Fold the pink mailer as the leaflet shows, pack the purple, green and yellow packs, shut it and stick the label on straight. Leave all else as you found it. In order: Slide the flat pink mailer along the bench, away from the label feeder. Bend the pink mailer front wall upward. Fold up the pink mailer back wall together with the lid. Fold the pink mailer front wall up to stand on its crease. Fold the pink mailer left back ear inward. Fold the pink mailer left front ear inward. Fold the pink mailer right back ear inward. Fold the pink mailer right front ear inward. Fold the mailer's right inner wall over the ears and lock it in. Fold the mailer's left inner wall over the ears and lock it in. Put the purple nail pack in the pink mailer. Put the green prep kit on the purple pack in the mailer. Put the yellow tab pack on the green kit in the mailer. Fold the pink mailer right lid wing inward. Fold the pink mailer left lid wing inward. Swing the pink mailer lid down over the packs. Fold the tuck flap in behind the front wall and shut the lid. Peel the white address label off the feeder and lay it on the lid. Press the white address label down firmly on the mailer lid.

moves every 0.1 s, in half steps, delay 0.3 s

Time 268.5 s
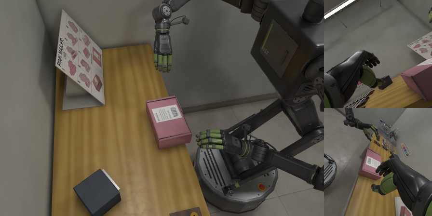C550 R515687462500599484502484401040t515519624i521574625m504574625r487575621l472577609e563632545 L547700373407536507536593502050t515486625i521421625m504421625r487421622l473418610e654681321

hold
hold
hold
hold
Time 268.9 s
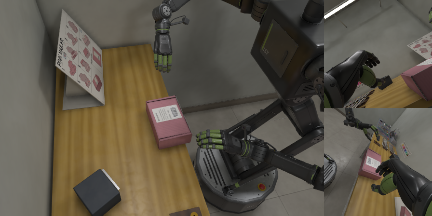C550 R515687462500599484502484401040t515519624i521574625m504574625r487575621l472577609e563632545 L547700373407536507536593502050t515486625i521421625m504421625r487421622l473418610e654681321

done
